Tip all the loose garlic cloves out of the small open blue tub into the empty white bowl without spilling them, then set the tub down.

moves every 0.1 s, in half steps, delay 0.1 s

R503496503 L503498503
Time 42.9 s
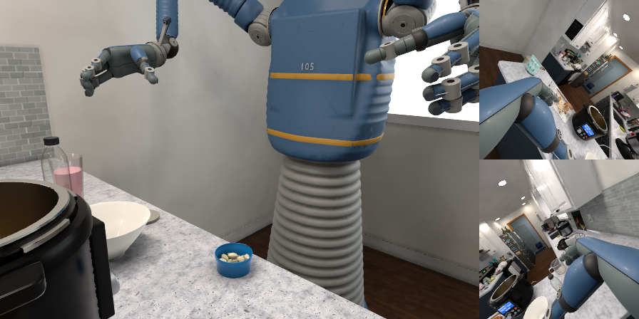C516 R413508504518546413402498478154t526483696i537667699m507668700r478668694e437396635 L573499404408538493484479596153t526517696i537333699m507332700r478331694e605374469

Li499500500m500503500
Li496500500m500531498r500517502
Li493500499m501569477r500566490
L502496501i492500499m503585440r502593454
Li494499499m503560433r504578417
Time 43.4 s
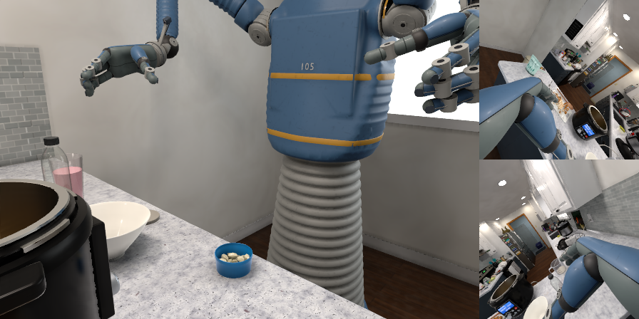C516 R413508504518546413402498478154t526483696i537667699m507668700r478668694e437396635 L573499404408538493484479596140t526517696i533334698m507370694r478359695e605374469

Lm503525454r504535428
Li499500500m501506482
Lm500502490r500499489
Lt500499500i500501500m500500493
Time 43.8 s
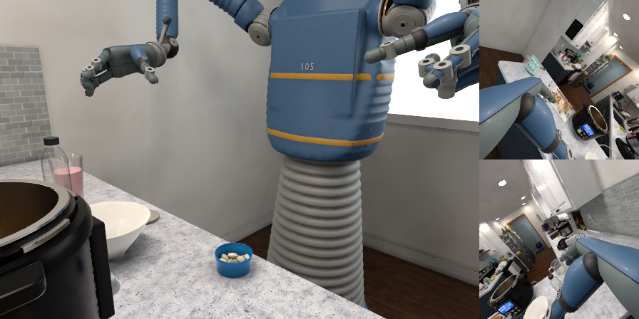C516 R413508504518546413402498478154t526483696i537667699m507668700r478668694e437396635 L573499404408538493484479596110t527518696i527332697m511430627r482436610e605374469

L496504502498500499500t500491502i499509503
L486514501500500494500t500486502i499514502
R502498501 L465534501499500489500t500486501i500518501
L440554499500500482500i500512500
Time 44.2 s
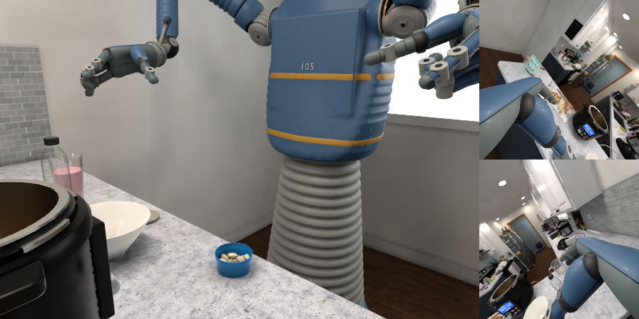C516 R413508504518546413402498478154t526483696i537667699m507668700r478668694e437396635 L572500404408539493484479596099t526511698i526342700m511430620r481435607e604375469

L421572501497500476500t500496500i500504500e377546521
L408584500498498472500i500503500e359556533
L405588501498498472500t500497498i500503500e354564542
L405590501498498472500t500499500i500504500m500500499e362566548
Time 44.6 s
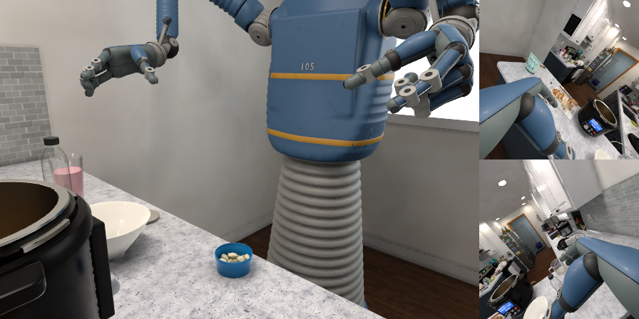C516 R413508504518546413402498479154t526483696i537667699m507668700r478668694e437396635 L560512403413549493482482597083t527501698i526353700m511430620r481435607e587381471

L408590500498498472500t500487501i501515501m500500496r500500496e367572555
L411592500496498473500t500499500i500501500m500500499r500501500e394564544
L409592499496498473500t500489500i500508500m500500498r500500498e430550524
L410594497496498473500t499502499i499492499m500500502r500500502e449546514
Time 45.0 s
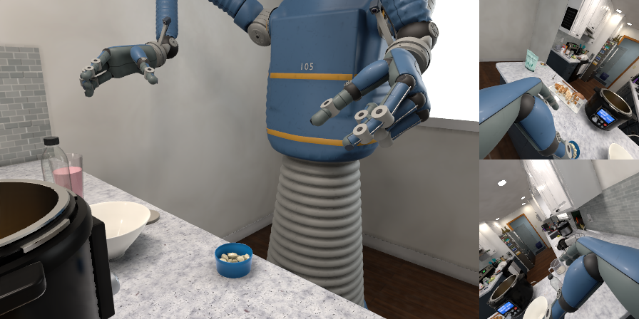C516 R413508504518546413402498479154t526483696i537667699m507668700r478668694e437396635 L544528403422562492479486597070t527493699i527364700m511430617r481435604e567391478

L409594496498500472500e456546505
L412596496498500472500t500504500e456552502
L412594496498498472500e457556498
L413596494496498471500e452566501
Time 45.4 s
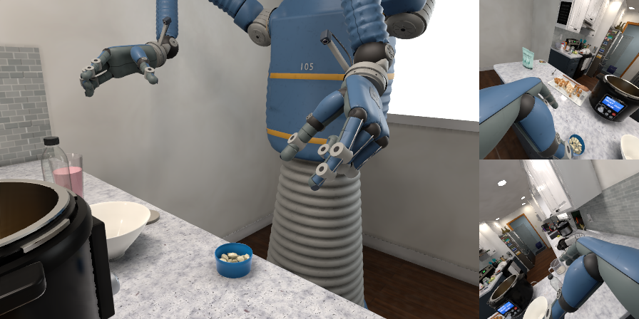C516 R413508504518546413402498479154t526483696i537667699m507668700r478668694e437396635 L529546402432573490477491597075t526494698i526357699m511430619r481435606e559399479

L416598494497498469500e445574509
L417600493497500469500e436588517
L426596495498500475500e440592515
L437584494497500482500e451588505
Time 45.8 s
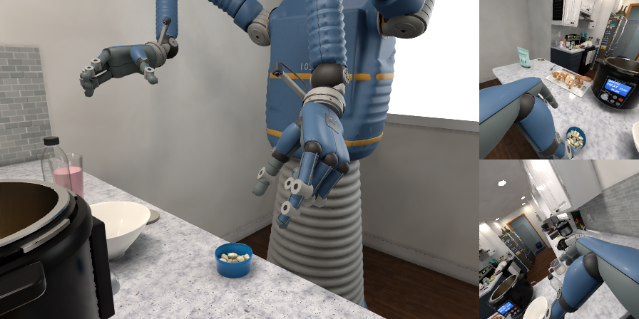C516 R413508504518546413402498479154t526483696i537667699m507668700r478668694e437396635 L515564401447584489475497597075t526494698i526357699m511430619r481435606e552409480

L454566495496500489500e468574494
L473546495e483558486
L487526497498500499500e493538486
Le498522490
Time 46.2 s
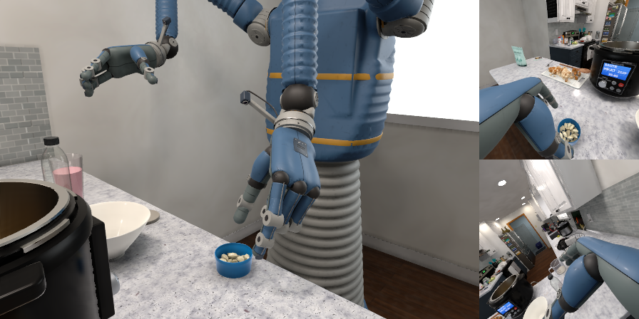C516 R413508504518546413402498478154t526483696i537667699m507668700r478668694e438396635 L506577400454588489475500597075t526494698i526357699m511430619r481435606e546421480

hold
hold
hold
R503496500
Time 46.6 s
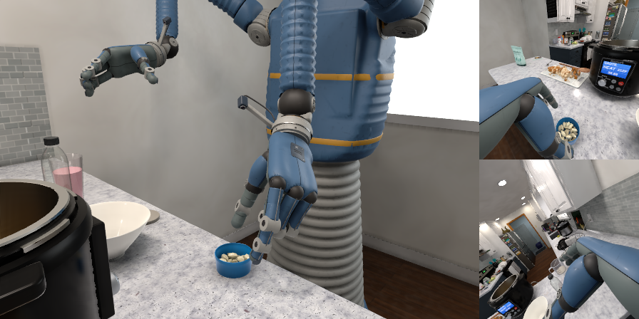C516 R413508504518546413402498478154t526483696i537667699m507668700r478668694e438396635 L505579400454588488475500597075t526494698i526357699m511430619r481435606e546422478

hold
hold
L508496499
L508494499
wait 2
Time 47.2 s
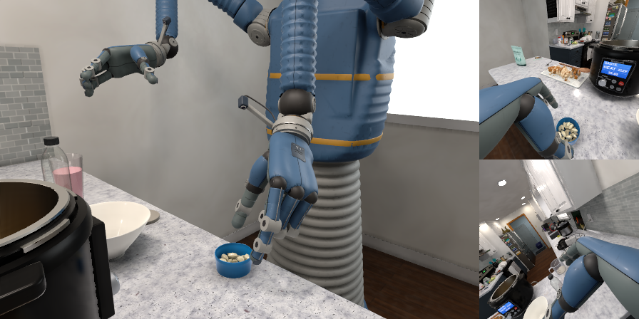C516 R413508504518546413402498478154t526483696i537667699m507668700r478668694e438396635 L505579399454588488475500597075t526494698i526357699m511430619r481435606e546422478

hold
L499508502e493522496
L493522505e493534489
L485540503e494550479
L479550500500498500500t500498499i500505500e498558472
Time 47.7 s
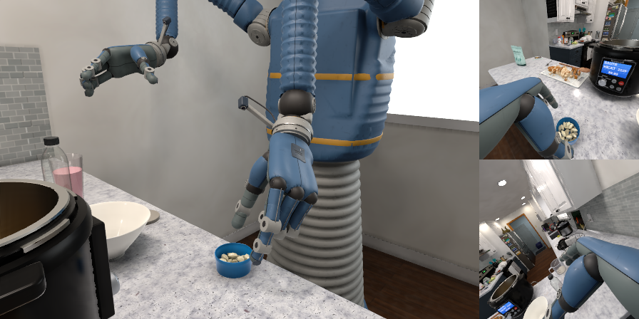C516 R413508504518546413402498478154t526483696i537667699m507668700r478668694e437396635 L505580400454588488475500597075t526494698i526357699m511430619r481435606e546423477

L480548496t500490499i500513500e503558466
L483542496t500489500i500513500e510548464
L490528497500500500500t500488500i500513500e506540474
L494518498t500489500i500512500e502530486
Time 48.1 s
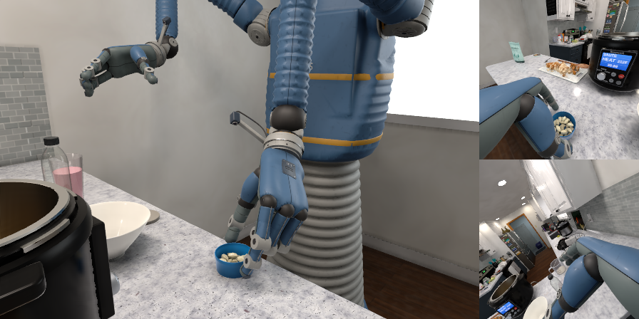C516 R413508504518546413402498478154t526483696i537667699m507668700r478668694e438396635 L501588399455588488474500597061t527486698i526368699m511430619r481435606e547431472

Lt500490500i501512500e497524495
Lt500491500i501510500
Lt500498500i500500501
Li500502500m500500499r500500499
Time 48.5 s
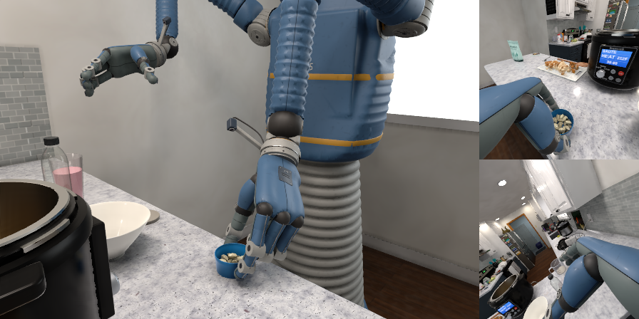C516 R413508504518546413402498478154t526483696i537667699m507668700r478668694e438396635 L499591399455588488474500597044t527475698i527380700m511430619r481435606e548433470

Lt500496500i500507499m500500495r500500496
Lt500493499i501510498m500501495r500500495
Lm500500495r500500495
Lt500488499i501512499m500500495r500500495
Lm500500495r500499495
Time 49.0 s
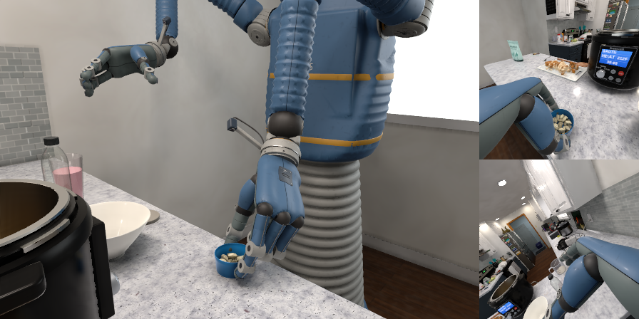C516 R413508504518546413402498478154t526483696i537667699m507668700r478668694e438396635 L499591399455588488474500597044t527476698i527381699m511430614r481435601e548433470

Lm500500495r500499496
Lm500500495r500499496
L503492500m500500495r500499496
L503482500m500500495r500499496
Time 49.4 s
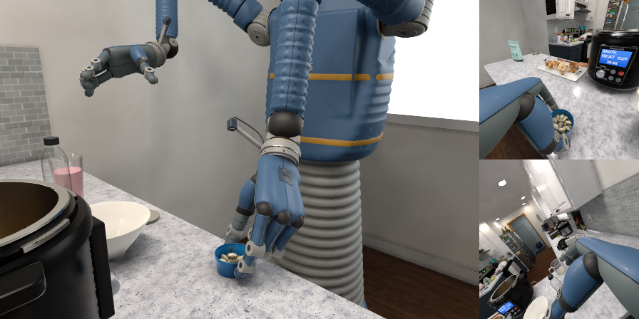C516 R413508504518546413402498478154t526483696i537667699m507668700r478668694e438396635 L499591399455588488474500597043t526475698i526381700m511430607r481434596e548433470

L497458500498502499500
L492432501m500498497r500498498e505456512
L473410501494504495500e503444524
L455400504489506491500e501444530
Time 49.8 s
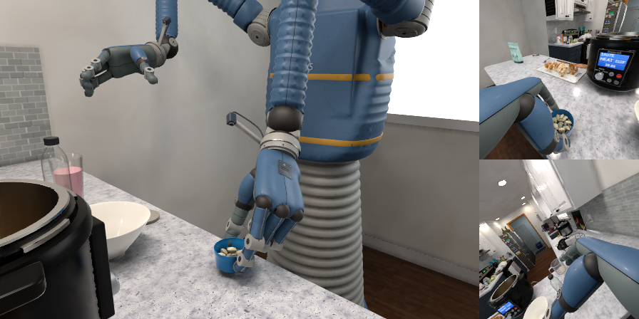C516 R413508504518546413402498478154t526483696i537667699m507668700r478668694e438396635 L499586399455588488475501597044t526475698i526381700m511429602r481433591e548429471

L431406507486512486500e493458536
L413416507483514483500e489478528
L397432507481514479500e491500513
L391448507481514479500e495524490
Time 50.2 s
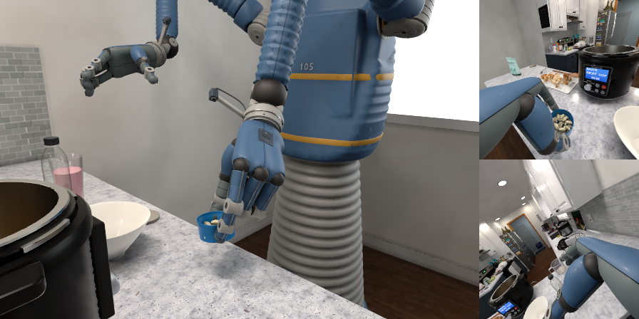C516 R413508504518546413402498478154t526483696i537667699m507668700r478668694e438396635 L489570400461590483480509598044t526475698i526381700m511428601r481431591e549418477

L387460509480514480500e495546478
L386470508480516480500t501487499i502514498r500500499e492564472
L384478507480516483500e480582480
L383484508480516483500e473594488
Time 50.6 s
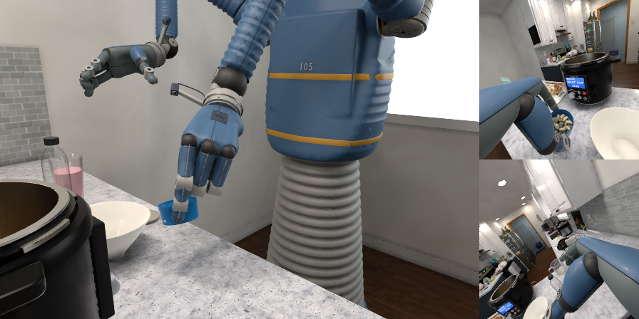C516 R413508504518546413402498478154t526483696i537667699m507668700r478668694e438396635 L470563401472593475490523597044t526475698i526382700m511428601r481431591e548422476

L384490509480516486500e469604497
L387496509480516486500e467620498
L404500505483512489500e472616505
L428500504487510494500e475600508
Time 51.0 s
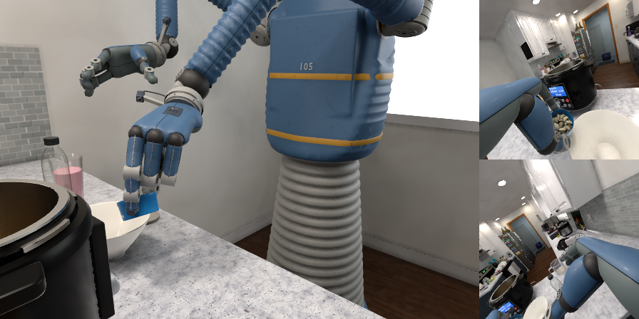C516 R413508504518546413402498479154t526483696i537667699m507668700r478668694e438396635 L450562401482593468501533594044t526475698i526382700m511428601r481431590e543436475

L457498501491508498500e482568511
L483496501495506503500
hold
L504496501
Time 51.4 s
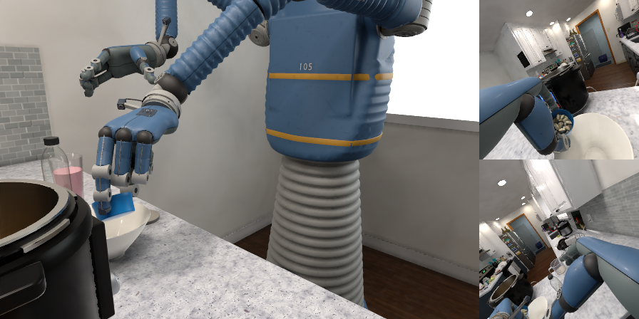C516 R413508504518546413402498478154t526483696i537667699m507668700r478668694e438396635 L440562402486592463507538592044t526475698i526382700m511428601r481431590e540446477

hold
hold
hold
hold
